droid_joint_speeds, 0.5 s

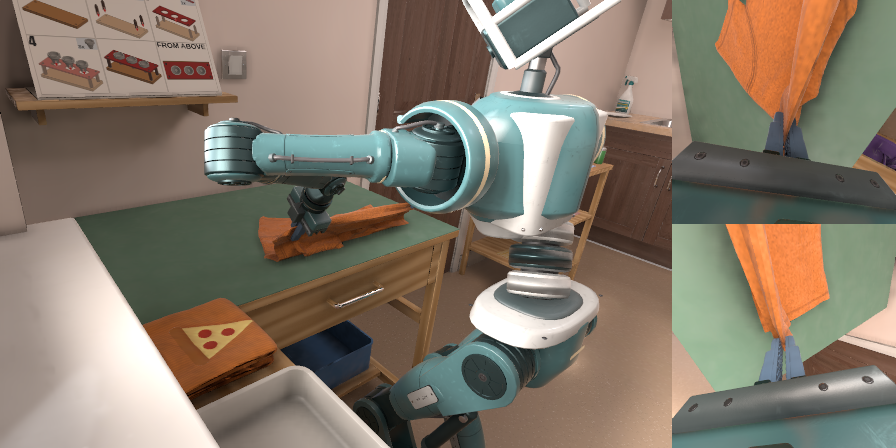R joints 96 55 -121 134 40 -69 4, 414 -201 72, 54 -1 -84, 84 0 54, 7. L joints 94 63 -118 135 38 -66 -4, 416 234 70, 54 1 -84, -84 1 -54, 4. Torso joints 351. Base. Camera -373 796 516, 69 -61 -39, -64 -77 7

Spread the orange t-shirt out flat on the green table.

[-0.02, 0.02, -0.01, 0.07, 0.00, -0.03, 0.02, 0.93, -0.02, 0.03, -0.01, 0.07, 0.01, -0.04, 0.01, 0.96, 0.000, 0.000, 0.000, 0.000]
